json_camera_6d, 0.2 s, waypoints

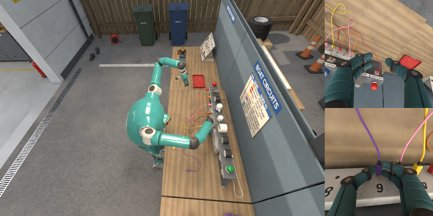R 462 243 1468, 27 53 80, 0 -83 55, 9, tips 0 -14 145, 12 13 146, -12 12 146. L 232 -245 1507, 28 55 79, -28 -74 61, 28, tips 0 23 145, 12 -22 147, -12 -22 146. Base. Camera 2197, -7 -62 -78
{"right": {"position": [0.462, 0.243, 1.468], "rotation": [-0.963, 0.150, 0.225, 0.000, -0.832, 0.554], "gripper": 0.009, "thumb": [0.000, -0.014, 0.145], "index": [0.012, 0.013, 0.146], "middle": [-0.012, 0.012, 0.146]}, "left": {"position": [0.232, -0.245, 1.507], "rotation": [-0.917, 0.395, 0.052, -0.283, -0.738, 0.613], "gripper": 0.028, "thumb": [0.000, 0.023, 0.145], "index": [0.012, -0.022, 0.147], "middle": [-0.012, -0.022, 0.146]}, "base": [0.000, 0.000, 0.000]}

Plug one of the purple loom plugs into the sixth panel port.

{"right": {"position": [0.480, 0.244, 1.466], "rotation": [-0.961, 0.154, 0.231, 0.000, -0.833, 0.553], "gripper": 0.000, "thumb": [0.000, 0.009, 0.133], "index": [0.012, -0.006, 0.137], "middle": [-0.012, -0.006, 0.138]}, "left": {"position": [0.233, -0.245, 1.507], "rotation": [-0.918, 0.394, 0.051, -0.283, -0.738, 0.612], "gripper": 0.028, "thumb": [0.000, 0.023, 0.145], "index": [0.012, -0.023, 0.146], "middle": [-0.012, -0.022, 0.146]}, "base": [0.000, 0.000, 0.000]}
